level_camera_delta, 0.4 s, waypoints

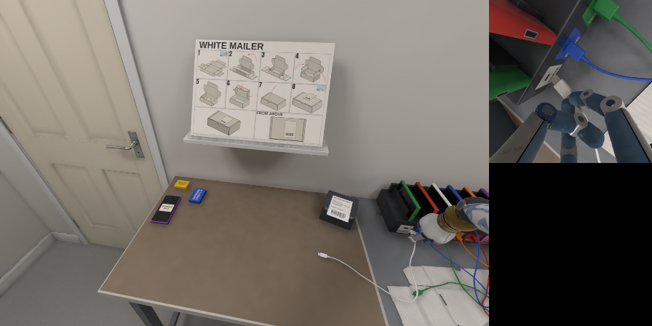R 603 664 464, 5 93 36, -6 36 -93, 12, tips 0 27 99, 3 5 143, -9 1 144. Base. Camera 720, 0 60 80, 100 0 0

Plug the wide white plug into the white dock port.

R500503510499480500488i492496495m509501496 B500500500
